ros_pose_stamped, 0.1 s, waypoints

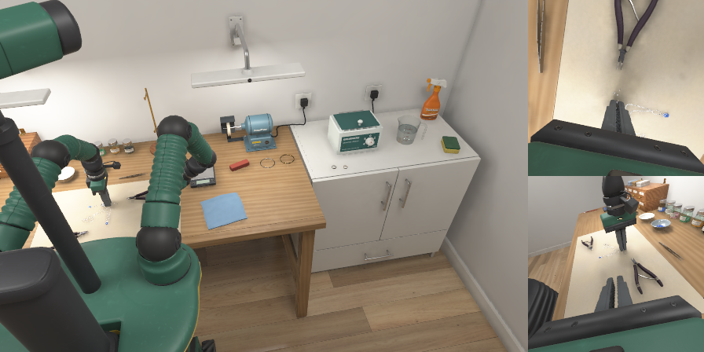R 526 -119 98, 8 82 -57, 100 -9 0, 8. L 592 104 14, 0 4 -100, -100 -5 0, 4. Base. Camera -584 -385 1103, 74 -11 -66, -16 -99 -3
right_pose: {position: {x: 0.5265, y: -0.1185, z: 0.0983}, orientation: {x: -0.654, y: -0.598, z: -0.342, w: 0.311}}
right_gripper: {position: 0.0082}
left_pose: {position: {x: 0.5917, y: 0.1040, z: 0.0143}, orientation: {x: -0.726, y: 0.688, z: 0.012, w: 0.014}}
left_gripper: {position: 0.0043}
base: {forward: 0.0000, left: 0.0000, turn_left: 0.000}

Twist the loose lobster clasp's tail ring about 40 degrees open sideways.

right_pose: {position: {x: 0.5269, y: -0.1191, z: 0.0980}, orientation: {x: -0.654, y: -0.598, z: -0.342, w: 0.311}}
right_gripper: {position: 0.0091}
left_pose: {position: {x: 0.5912, y: 0.1039, z: 0.0134}, orientation: {x: -0.726, y: 0.688, z: 0.017, w: 0.018}}
left_gripper: {position: 0.0013}
base: {forward: 0.0000, left: 0.0004, turn_left: 0.000}
